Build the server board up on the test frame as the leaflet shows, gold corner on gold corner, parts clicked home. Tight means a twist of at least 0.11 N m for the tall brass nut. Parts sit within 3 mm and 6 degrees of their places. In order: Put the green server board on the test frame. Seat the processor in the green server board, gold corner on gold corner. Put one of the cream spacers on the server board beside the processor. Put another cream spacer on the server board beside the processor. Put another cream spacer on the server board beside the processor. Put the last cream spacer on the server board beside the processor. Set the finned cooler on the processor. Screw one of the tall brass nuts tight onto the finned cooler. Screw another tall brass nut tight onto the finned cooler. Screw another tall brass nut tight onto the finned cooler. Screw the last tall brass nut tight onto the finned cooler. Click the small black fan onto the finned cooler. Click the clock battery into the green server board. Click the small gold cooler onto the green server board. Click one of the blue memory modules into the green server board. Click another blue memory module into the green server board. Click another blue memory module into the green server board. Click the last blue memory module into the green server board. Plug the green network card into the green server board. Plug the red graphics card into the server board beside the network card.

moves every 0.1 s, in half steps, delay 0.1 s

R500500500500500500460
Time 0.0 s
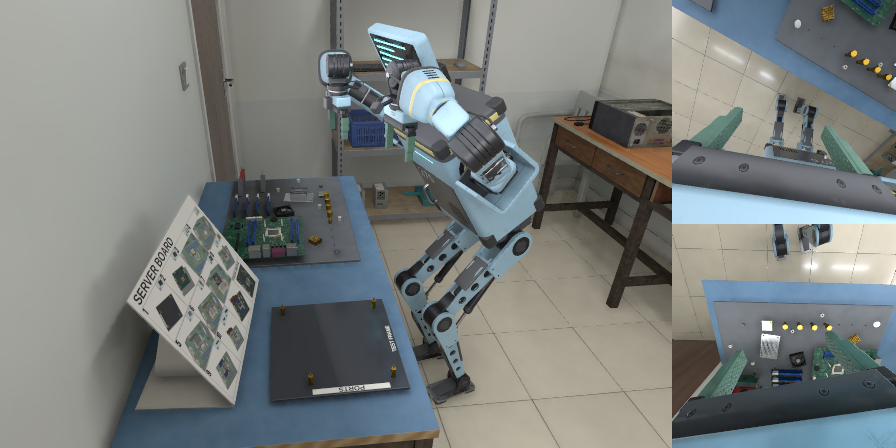C529 R502622629500600500534500406110e500592701 L545615561499600500465500594110e579587496

R497502505500502500460 L500502494500498500500
R489506515500506500460 L502506485500494500500
R475512530500514500460 L505512466500488500500
R462518544500524500465 L509516447500480500500
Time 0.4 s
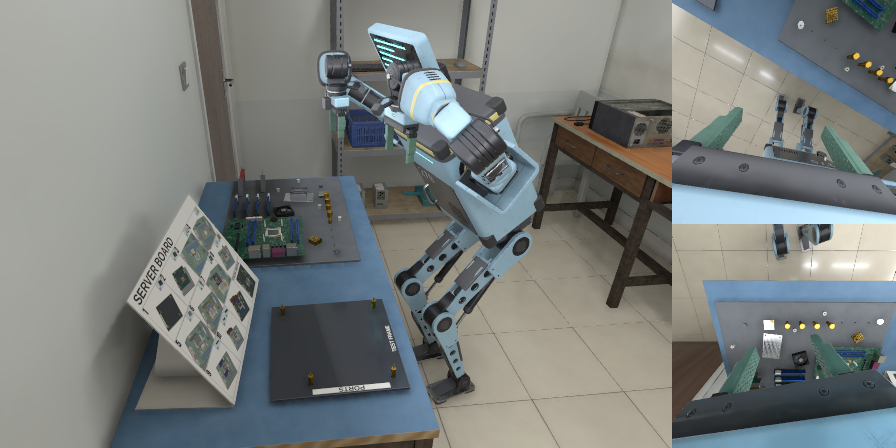C529 R500623631500600500531500405066e500593703 L545616558499600500462500592110e580588495

R454524554500530500500 L512522431500472500500
R454524556500534500500e514524552 L514528419500468500500
R455522555500536500500e515518545 L514530413499466498500
R458518550501538502500 L516528412499466498500
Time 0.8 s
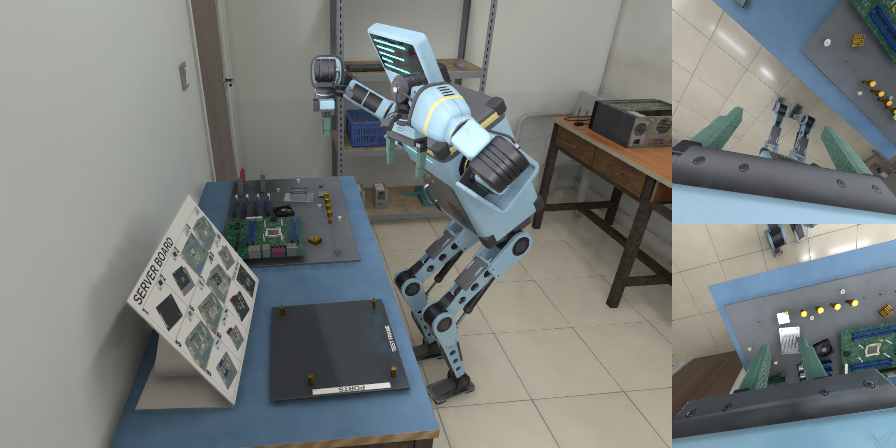C529 R490629644500600499505499400038e503599715 L548622540499600500440500580110e593598485

R461518547501538502500 L516528412499466498500
R463518546500536500500 L516530412500466500500
R464518544500536500500 L515530410500466500500
R465518542501536502500 L513528412499466498500e559534486
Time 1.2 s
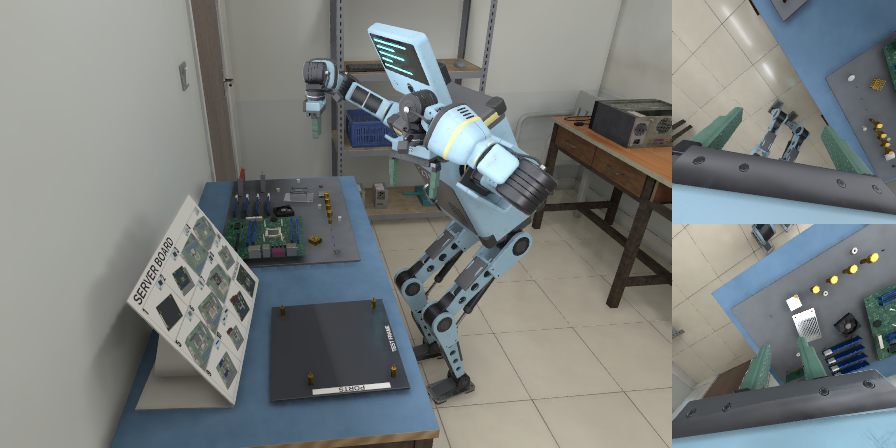C529 R481633654500600500477500403038e505604722 L551629520500600500421499562110e607608478

R465518542500538500500 L513526417499468498500
R466516540500538500500 L512522429498472501500
R468516539501536502500 L511520445498480501500
R468516539501536502500 L505512464500486500500
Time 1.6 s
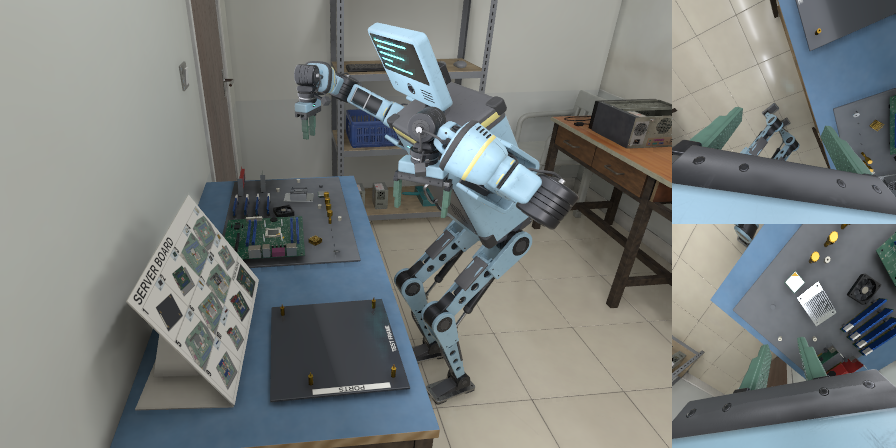C529 R474637663500600500450500413038e507607727 L554634505500600500410499544110e617614477

R468516539500536500500e512506516 L503506482499492498500
R466516540500538500500
R466516540500538500500
R468518539500536500500
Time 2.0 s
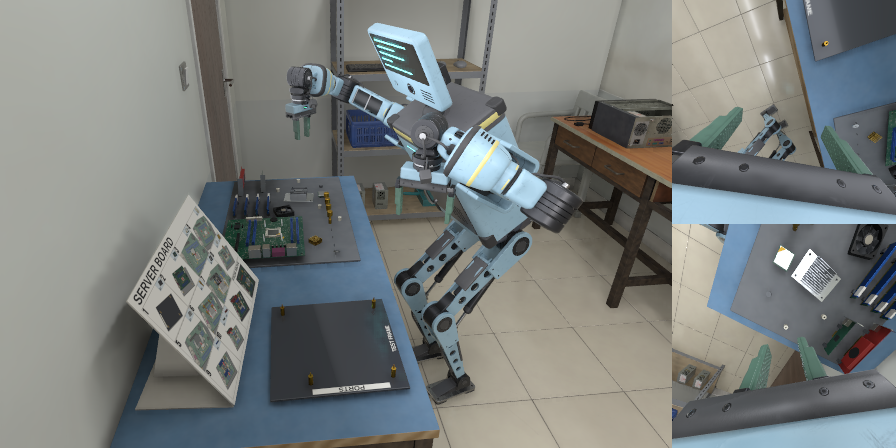C529 R467640672500600500428500431038e509609730 L554635502500600500409500541110e618615477

R468518539501536502500
R468518539501536502500 L500500500
R465518542500538500500
R466520543500538500500
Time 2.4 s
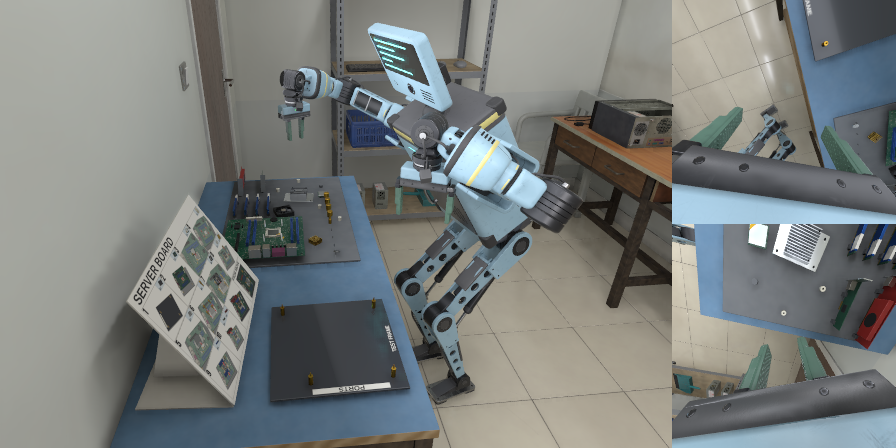C529 R460644680500600500411500454038e510612733 L554635502500600500409500541110e618615477

R466520543501538502500
R463520543501536502500
R461524547500536500500
R460528548500536500500e503502503
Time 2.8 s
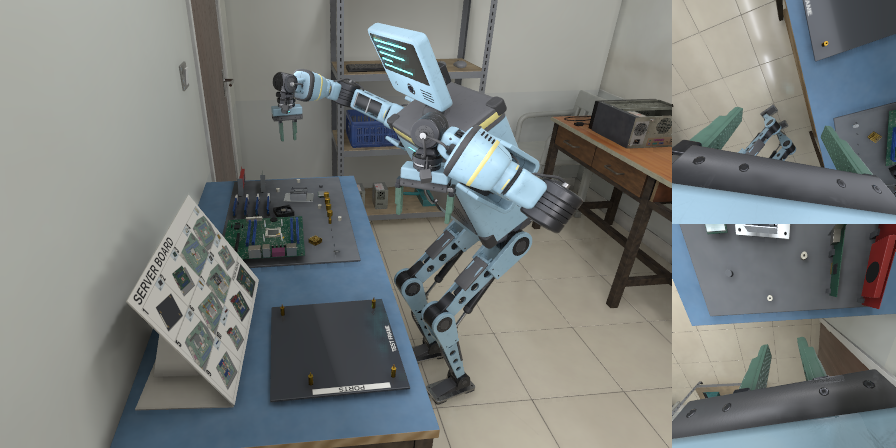C529 R452649690500600500402500480038e511615734 L554635502500600500409500541110e618615477

R457532551501536502500
R454534554500536503500
R454544556500534500500
R457550554500528500500
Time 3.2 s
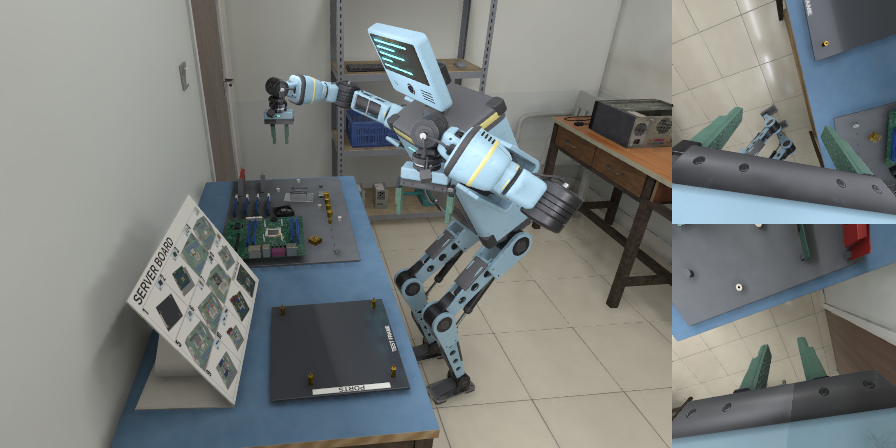C529 R442657702500600500400500508038e510616733 L554635502500600500409500541110e618615477

R469546538501518502500
R485536519501508502500
R495520507
hold
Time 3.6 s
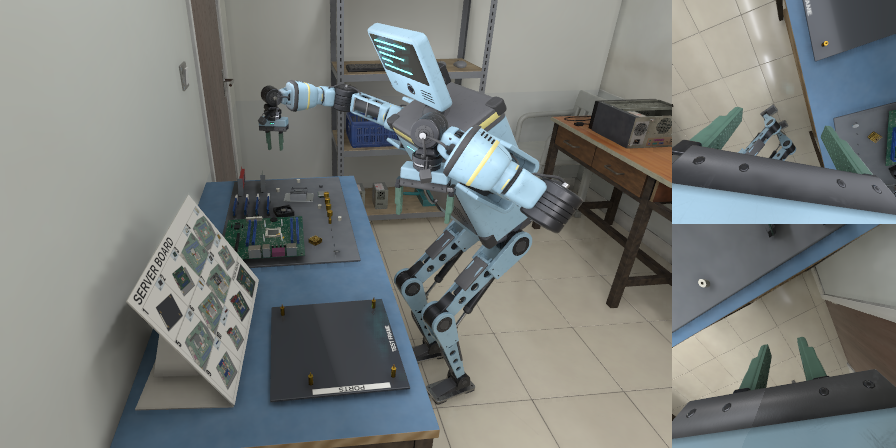C529 R438665707500600500401500516038e509619733 L554635502500600500409500541110e618615477

R500502500
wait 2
B500501500
B501503501
B503507503
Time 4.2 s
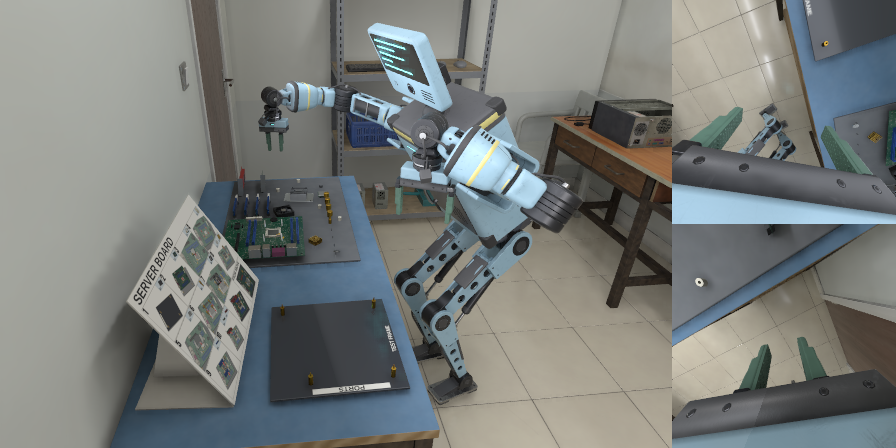C529 R438665707500600500401500516038e509619732 L554635502500600500409500541110e618615476

B504510504
B505513505
B506517506
B507520507
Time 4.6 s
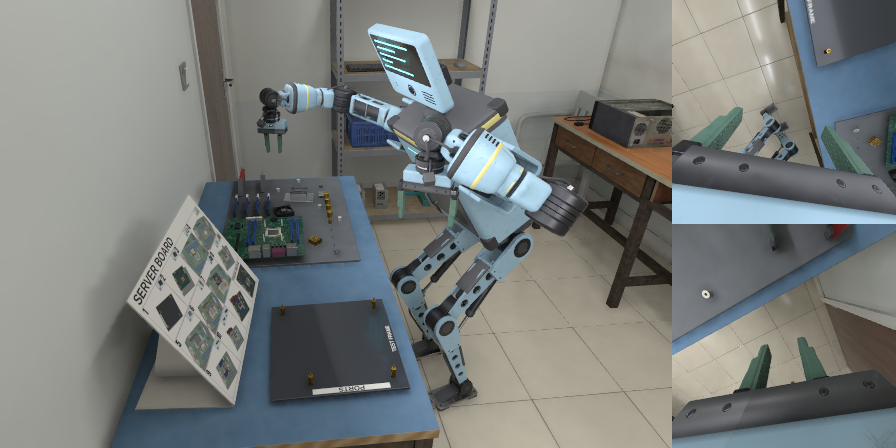C529 R437665700500600500401500515038e508619725 L556635496500600500408500540110e620615470

B508523509
B509525510
B510527510
B511530511
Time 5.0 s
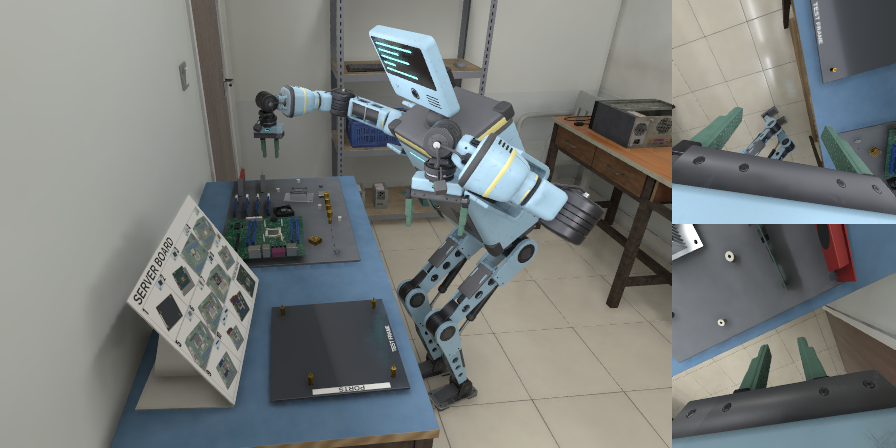C529 R435665684500600500401500512038e505619710 L559635484500600500407500537110e625615459

B512532512
B513534513
B513535513
B513536514
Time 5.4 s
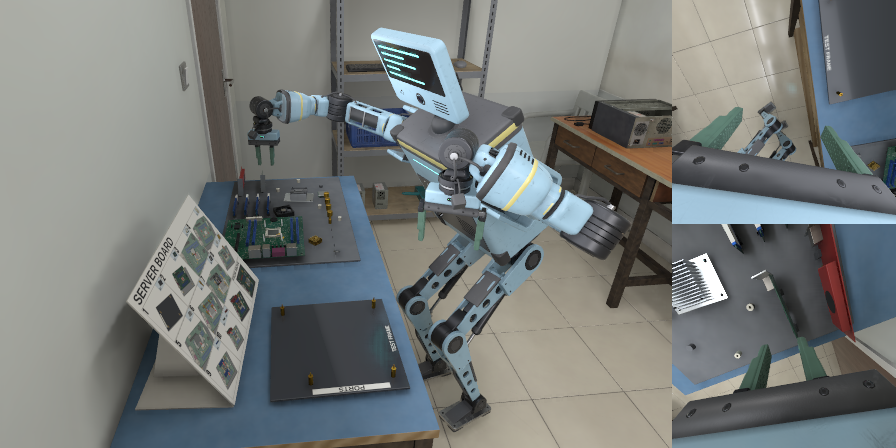C529 R433665662500600500400500508038e502619690 L565635466500600500406500534110e631615444

B513537514
B514539515
B514539515
B514540515
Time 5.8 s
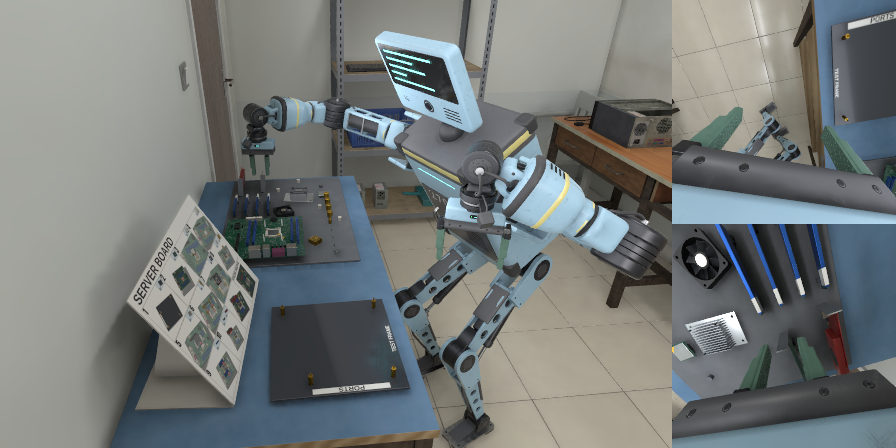C529 R432665637500600500400500504038e499619668 L572635447500600500404500530110e640615427

B514539514
B514539514
B514538515
B514536514
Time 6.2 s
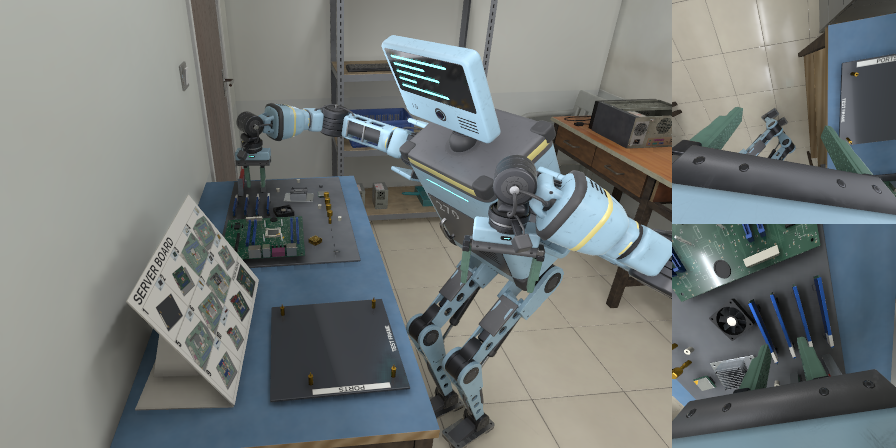C529 R432665611500600501400500499038e498619645 L581635427500600500403500525110e649615411

R498500501 B513535513
B512534513
B512533513
B511530511
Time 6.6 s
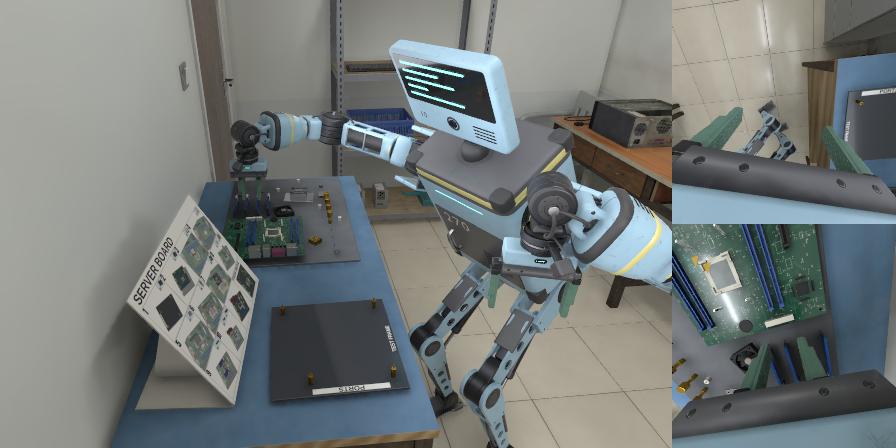C529 R433665587500600500400500495038e497619624 L589635410500600500402500521110e658615396

B510527510
B509525509
B508523509
B507520508
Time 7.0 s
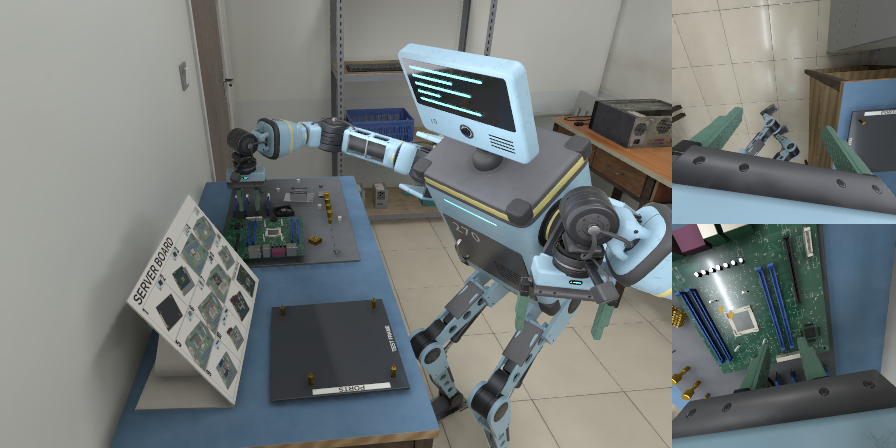C529 R434665569500600501400500492038e498619609 L596635397500600500402500518110e665615386

B507517507
B505513505
B504510504
B503507502
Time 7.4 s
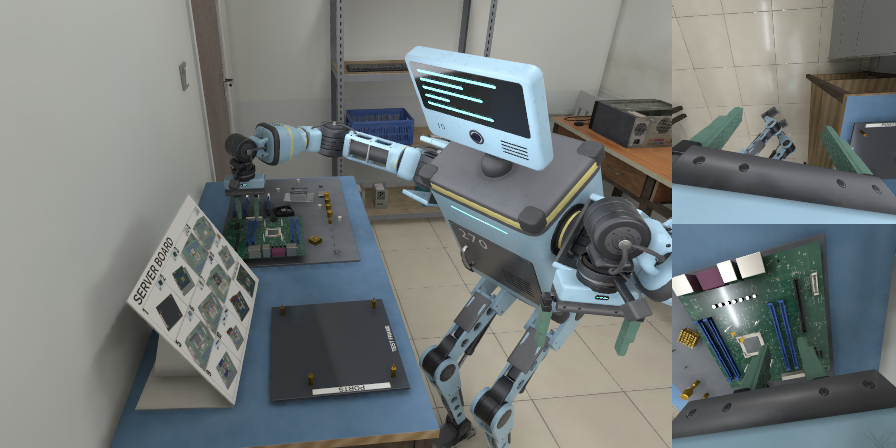C529 R435665558500600501400500490038e498619600 L600635389500600500401500516110e669615380

hold
hold
hold
hold
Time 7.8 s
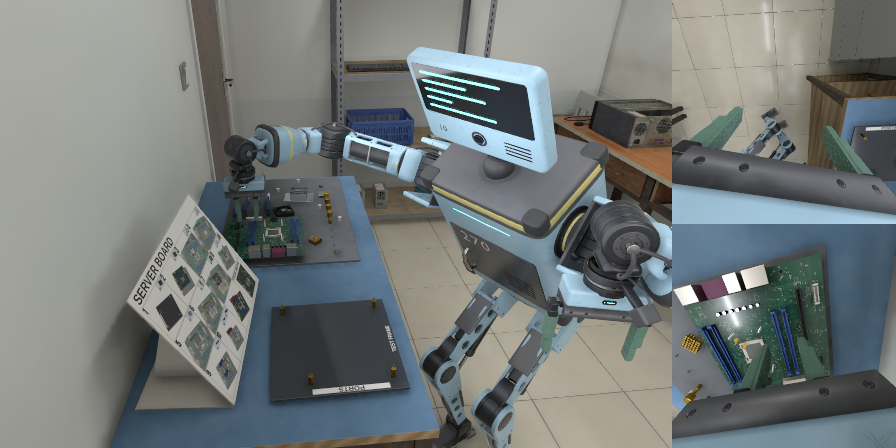C529 R435665556500600501400500490038e498619599 L600635388500600500401500516110e669615379

hold
hold
hold
hold
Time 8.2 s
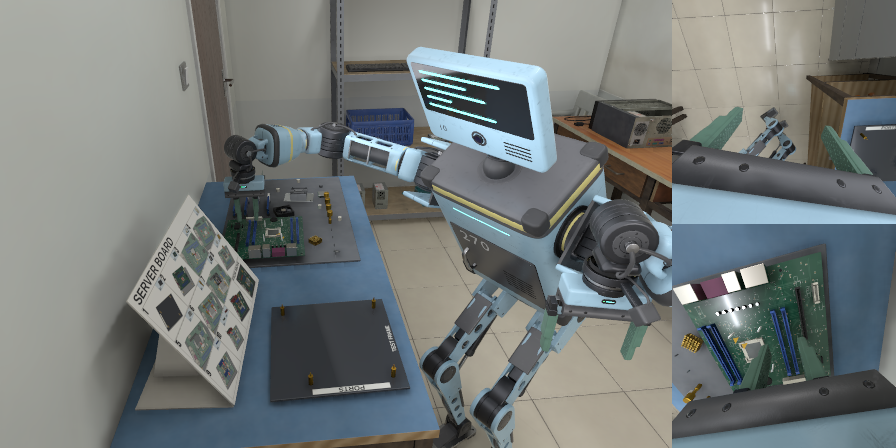C529 R435665556500600500400500490038e498619599 L600635388500600500401500516110e669615379

R500508500
R502518499
R503532500
R501540502
R500534500
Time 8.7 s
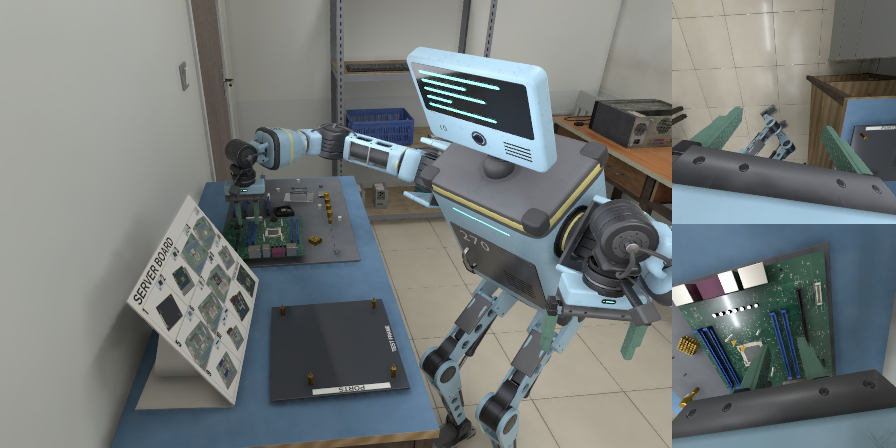C529 R435669556500600501400500490038e498620600 L600635388500600500401500516110e669615379

R502522499
R502510499
R500504500
hold
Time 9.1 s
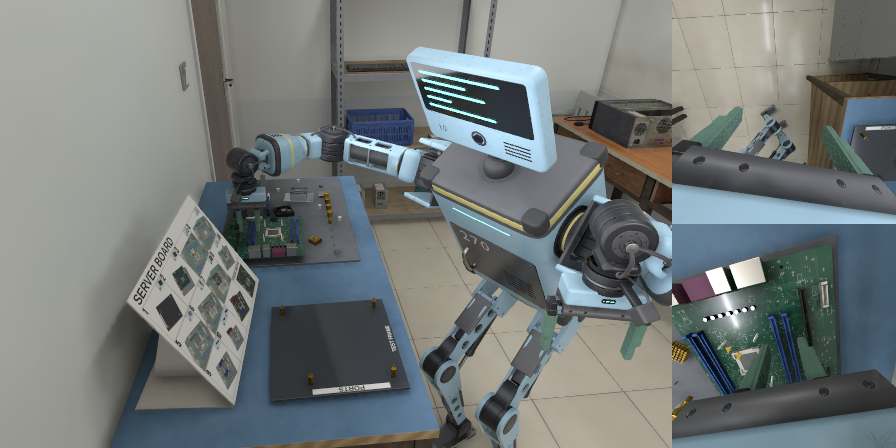C529 R436674556500600501400500490038e498622600 L600635388500600500401500516110e669615379

hold
R500506497499500498500
R500516494
R500526494
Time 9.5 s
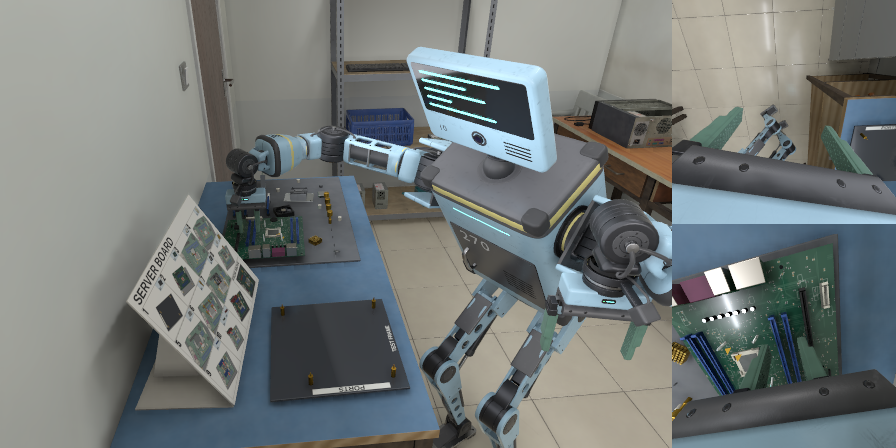C529 R436676556501600500400501490038e498622600 L600635388500600500401500516110e669615379

R502530496
R502528499
R500520500
R500510500
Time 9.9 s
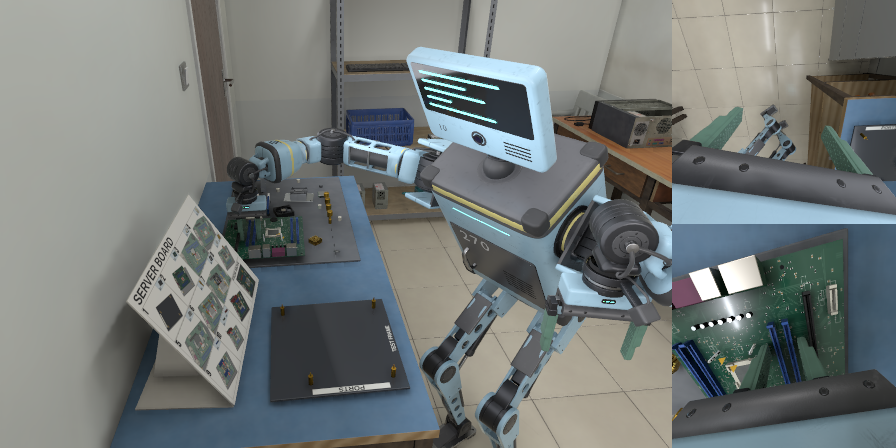C529 R436681555501600500400501490038e498624600 L600635388500600500401500516110e669615379

hold
hold
R500500500498500501462
hold
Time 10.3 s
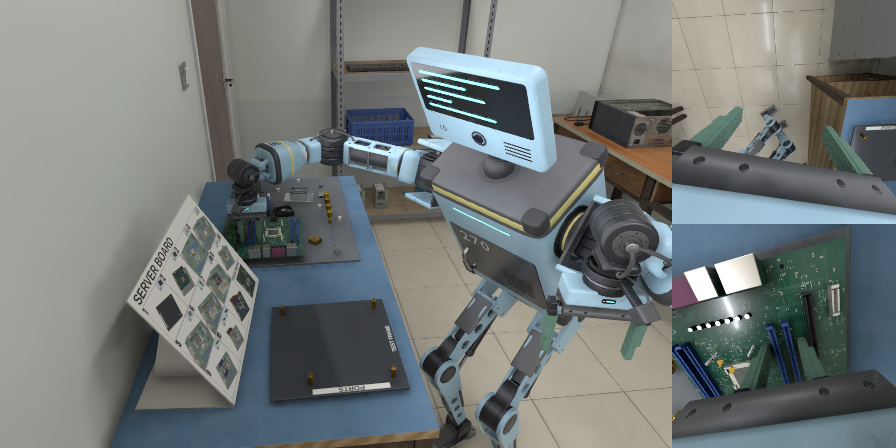C529 R436682555500600500400500490028e498624600 L600635388500600500401500516110e669615379

hold
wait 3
R500488500
R506476498
R528462489
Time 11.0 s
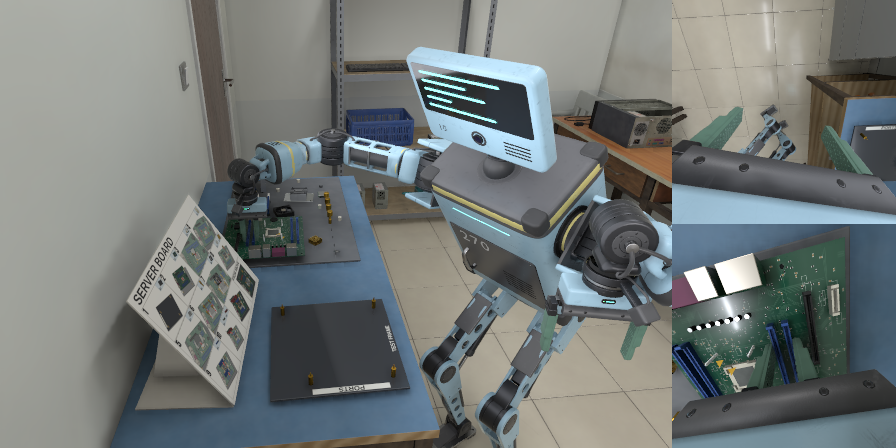C529 R436681555499600500400499490025e498624601 L600635388500600500401500516110e669615379

R554458480500500497500
R577458470
R592466462
R597476455e514492519
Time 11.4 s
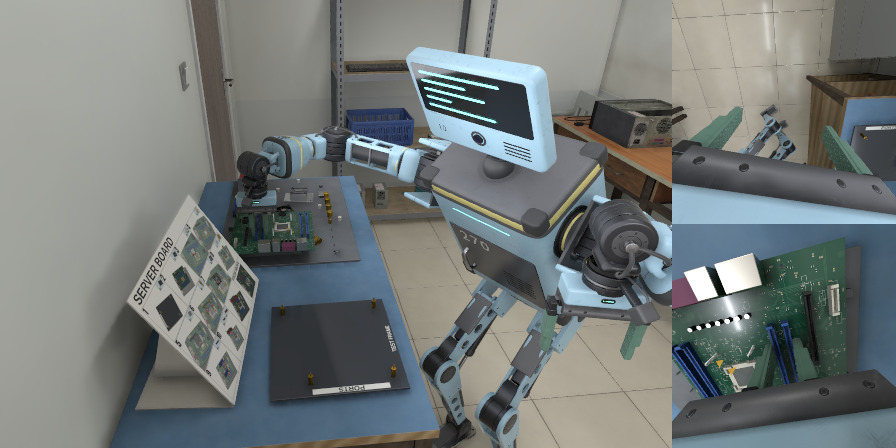C529 R449673550499600500400499490025e502623607 L600635388500600500401500516110e669615379

R597484450e507490508
R596486443e499490496
R592490438e492492488
R587490432e483488472
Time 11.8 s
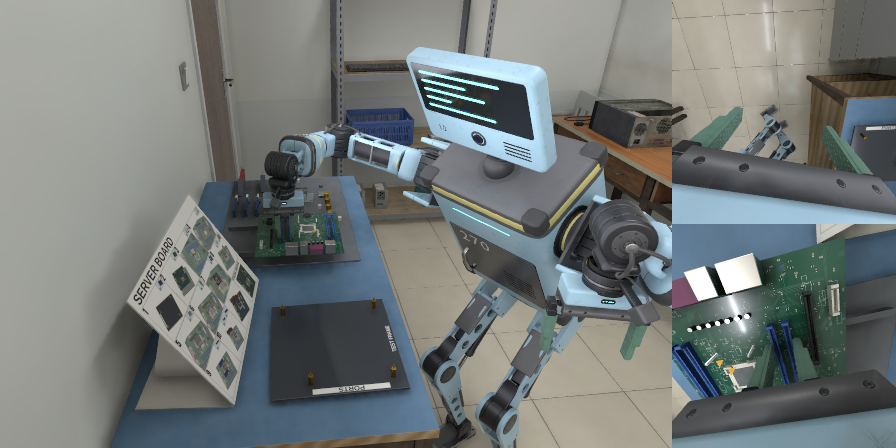C529 R469671539499600500400499491025e502621607 L600635388500600500401500516110e669615379

R583492425e477480459
R576494417
R568494411
R560496408
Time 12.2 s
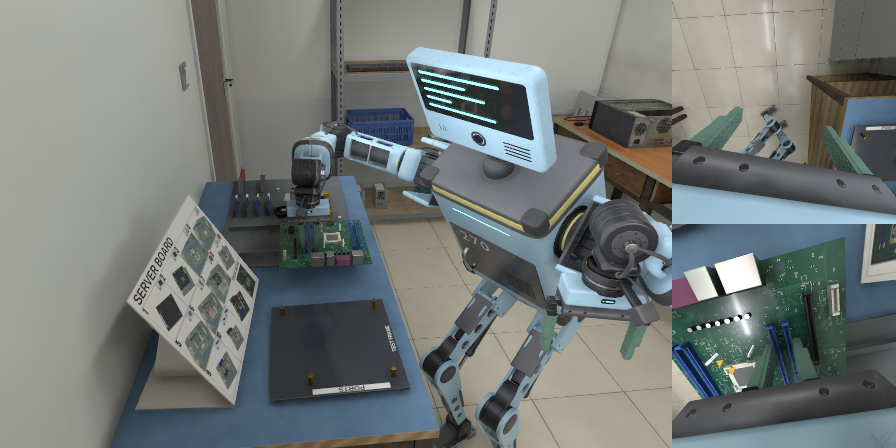C529 R486670522499600500400499491025e496617596 L600635388500600500401500516110e669615379

R552496401e469476410
R542498397e474472398
R534498393
R523498390499498498500
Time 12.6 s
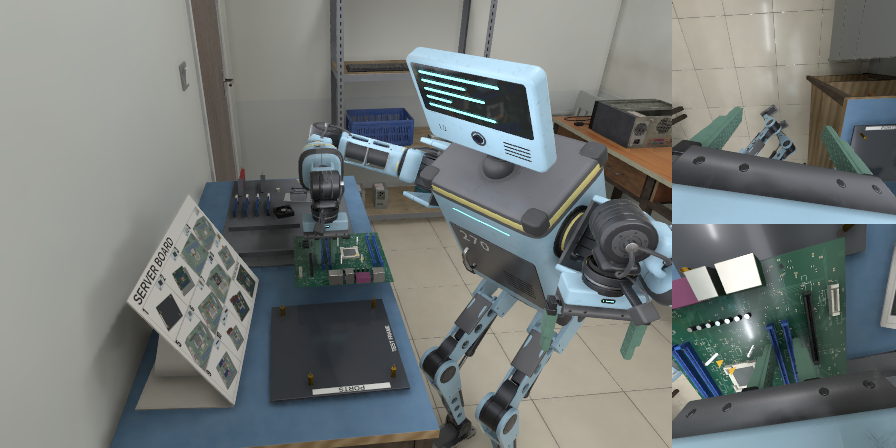C529 R496670501499600500400499490025e491612574 L600635388500600500401500516110e669615379

R515498389
R505498390
R496500392e507500396
R489500390e516498393
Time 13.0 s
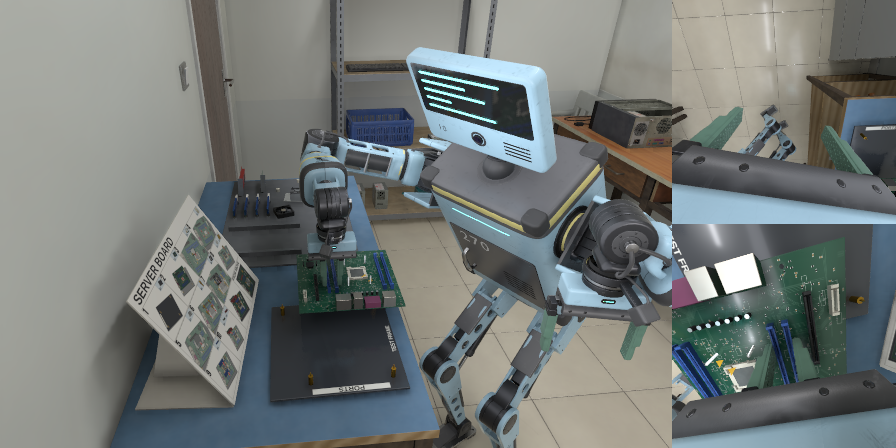C529 R498670477499600500401499490025e490612550 L600635388500600500401500516110e669615379

R485502391499498498500
R479504394
R474506400
R476508420
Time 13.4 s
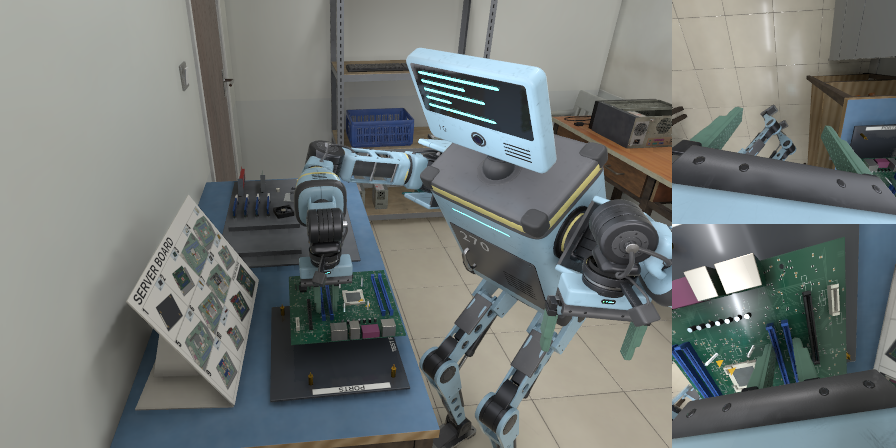C529 R494672454500600500401500489025e496614528 L600635388500600500401500516110e669615379

R481508442
R487508461
R492508475
R496504490
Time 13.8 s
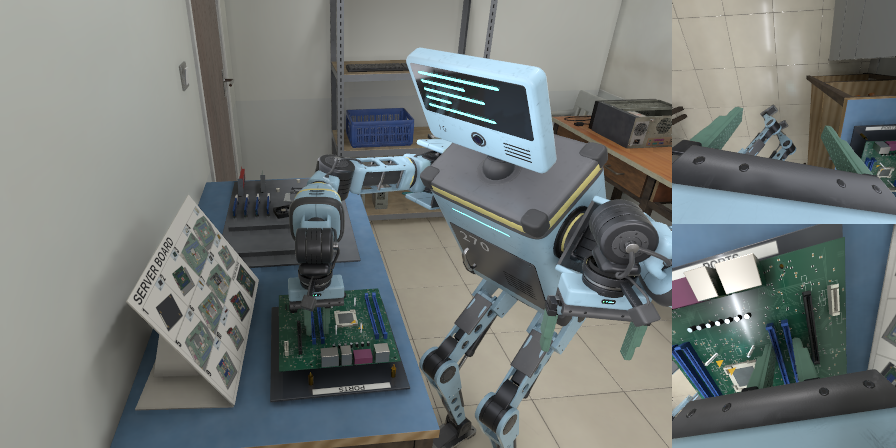C529 R490674442500600500401500489025e500618518 L600635388500600500401500516110e669615379

hold
R500496500
R500496500500500497500
hold
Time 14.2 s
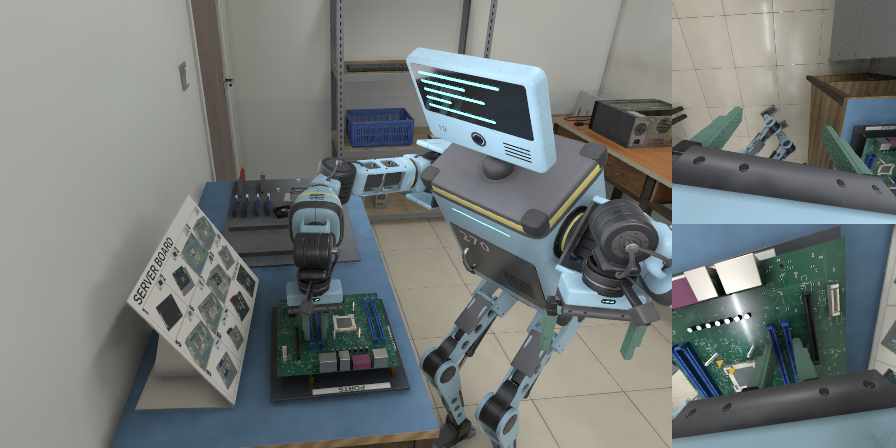C529 R490675441500600500401500489025e501618517 L600635388500600500401500516110e669615379

hold
R501496502
R503498503500500497500
R503500503
R503502503
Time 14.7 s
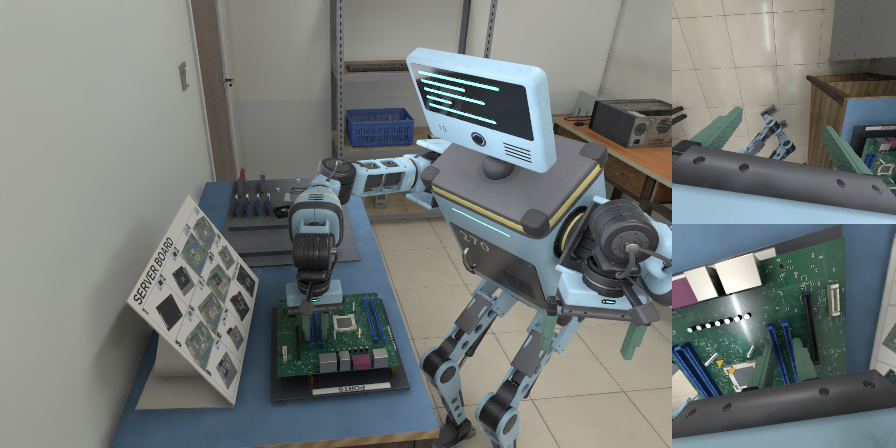C529 R490676442500600500401500489025e500618517 L600635388500600500401500516110e669615379

R501504502500500497500
R503506500
R503504500
R501504502
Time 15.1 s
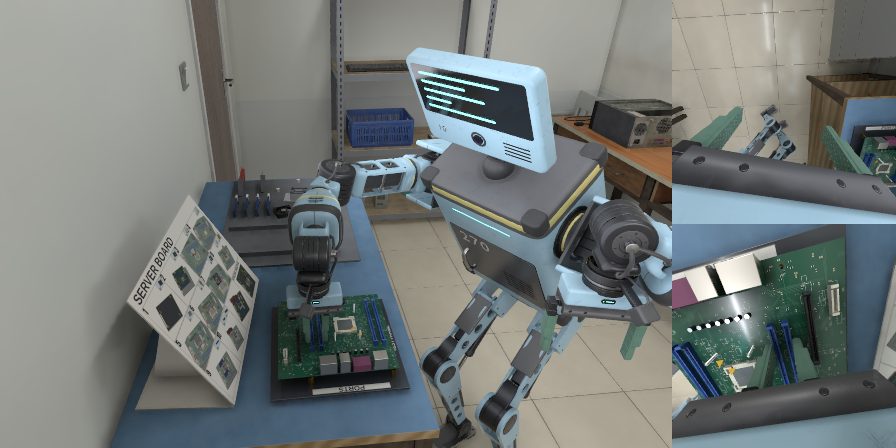C529 R490678442501600500401501489025e500619517 L600635388500600500401500516110e669615379

R501504502
R501506502
R500504500
R500500500
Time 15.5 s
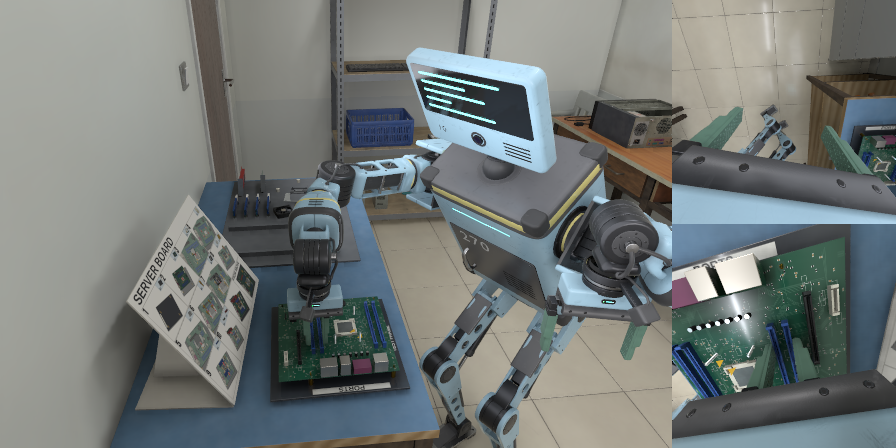C529 R490679442501600500401501489025e500620518 L600635388500600500401500516110e669615379

hold
hold
R503502500499500498517
hold
hold
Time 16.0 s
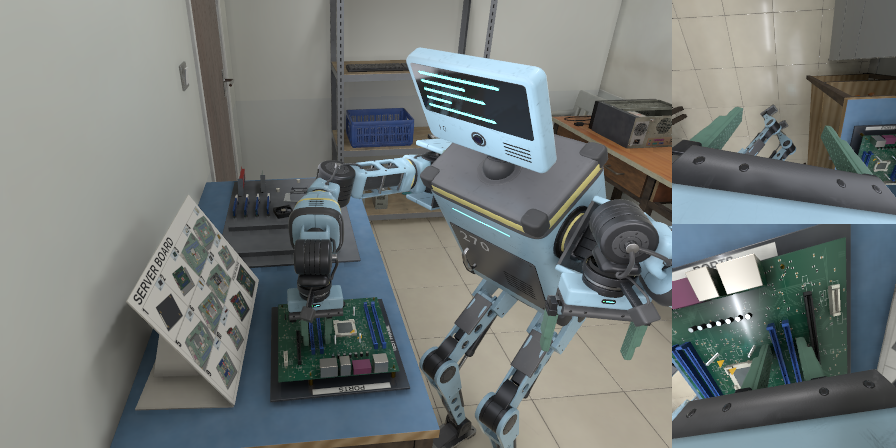C529 R490679442501600499401501489042e500620518 L600635388500600500401500516110e669615379

hold
R498494501
R498482501
R500460500
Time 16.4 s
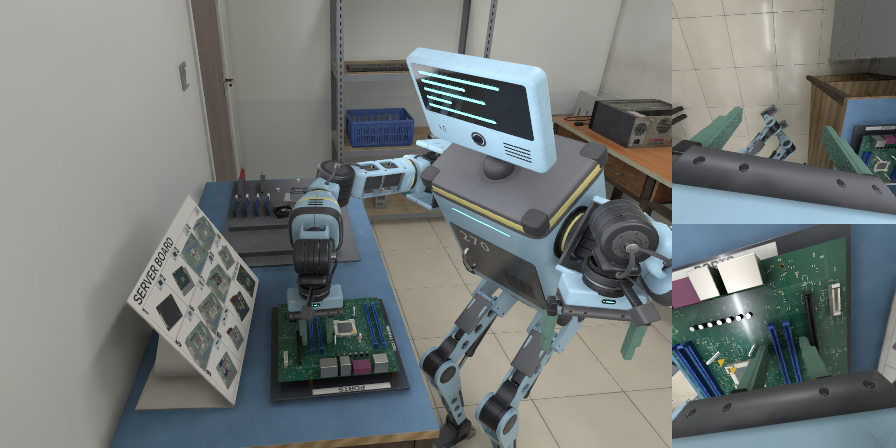C529 R490678442501600499401501489042e500619518 L600635388500600500401500516110e669615379

R500432500
R499418508
R498420523
R497438542e488460537
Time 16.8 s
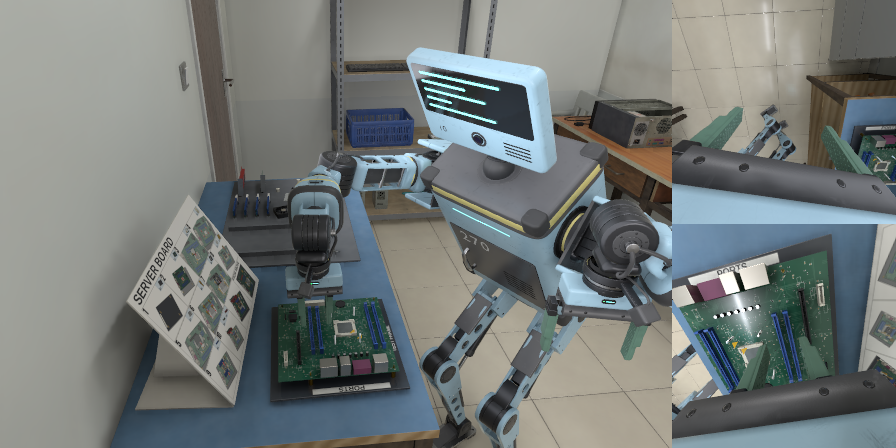C529 R490662444501600499401501489042e500612520 L601635388500600500401500516110e669615379

R499470562e476472561
R497494582
R498504600
R498502608
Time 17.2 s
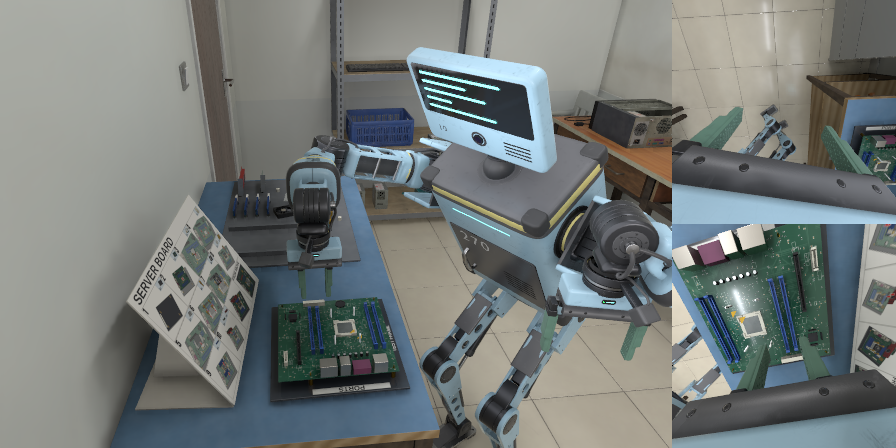C529 R490658461501600499401501489042e494608538 L600635388500600500401500516110e669615379

R500502612
R500502612
R497504612e494502609
R497504612
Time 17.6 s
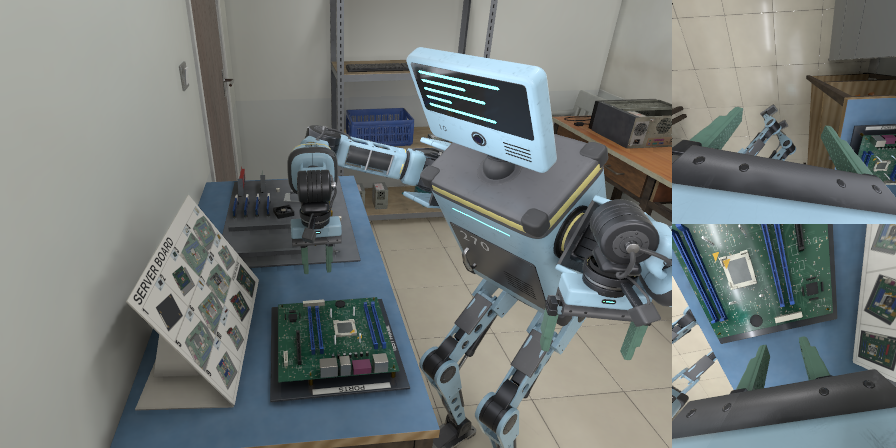C529 R490659485501600499401500489042e490608562 L600635388500600500401500516110e669615379

R498502613
R498502613
R497502612
R497504612
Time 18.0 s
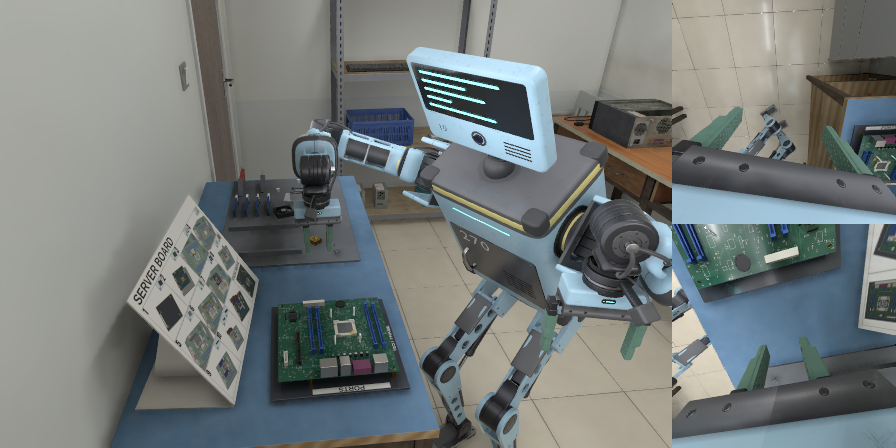C529 R489659510501600499401501489042e494612586 L600635388500600500401500516110e669615379

R498504613
R497502612e546528598
R497502612503502500500e552530593
R498502613e559534589
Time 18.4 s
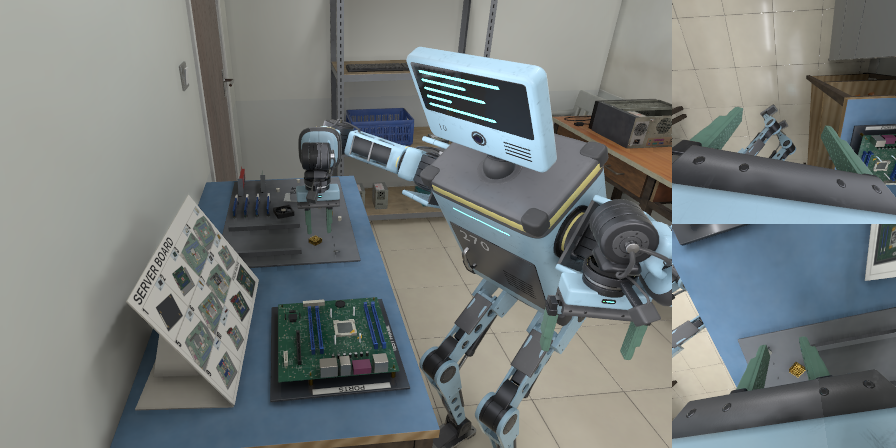C529 R489660535501600499401500490042e504619609 L600635388500600500401500516110e669615379

R498502610
R497504612
R497504612
R497504612
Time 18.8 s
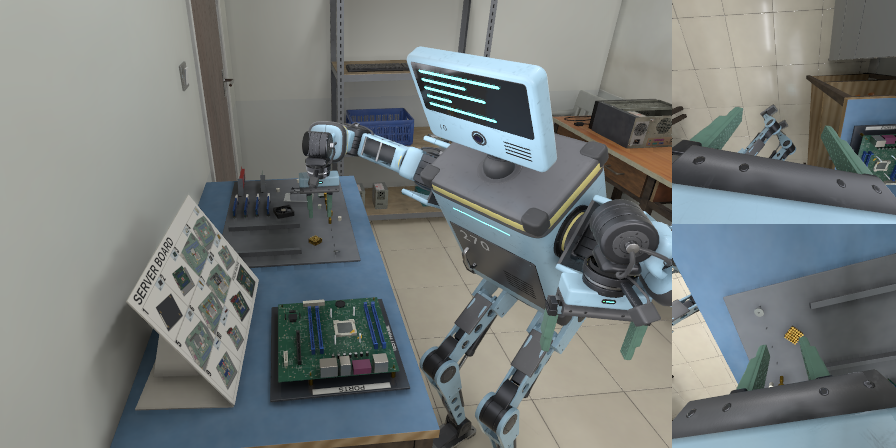C529 R489661559501600499401500490042e519629626 L600635388500600500401500516110e669615379

R497504612e579534553 Le500502500
R498502610e577518549
R498502610e581508544
R498504613500500500500e584494538 Le500500500
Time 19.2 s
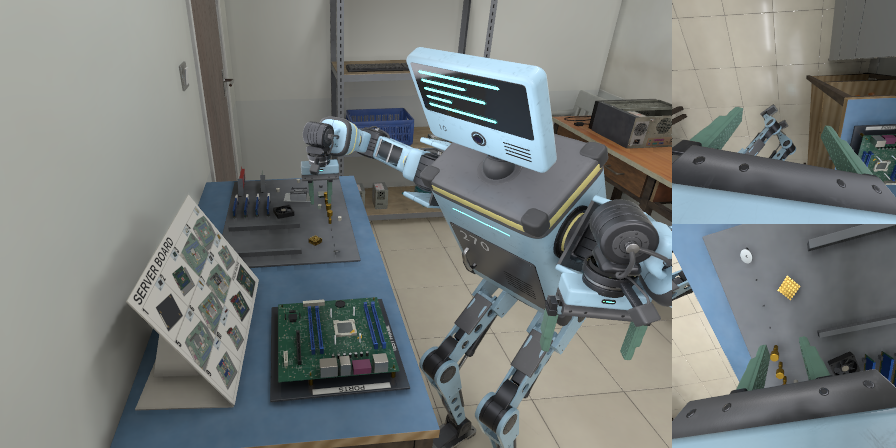C529 R489662583501600499401501490042e537634637 L600635388500600500401500516110e669615379

R497504612e583478531
R497504612e578466525
R497502612e571454518
R498504613e566448512
